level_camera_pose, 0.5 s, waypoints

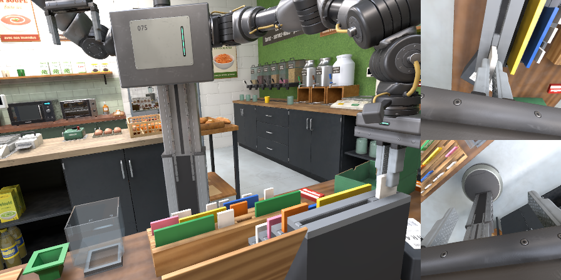R -366 -152 722, 0 100 0, -100 0 2, 110. L 314 196 412, 0 100 0, -36 0 93, 7. Base. Camera 447, -2 23 97, 100 8 0
R408462431500600500400500502110 L578549353500600500464500593007 B500500500

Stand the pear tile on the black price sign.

L578549353500600500464500593017
